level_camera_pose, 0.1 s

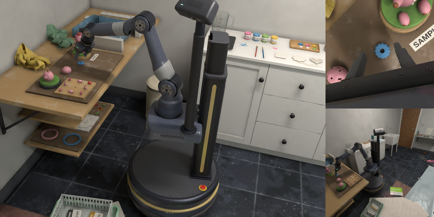R -433 1031 1970, -36 88 30, 63 0 77, 61. Base. Camera 1095, 3 57 82, 100 -5 0
R392758743464588530563500577061 B500500500

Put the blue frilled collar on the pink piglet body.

R392759743464588530564500577061
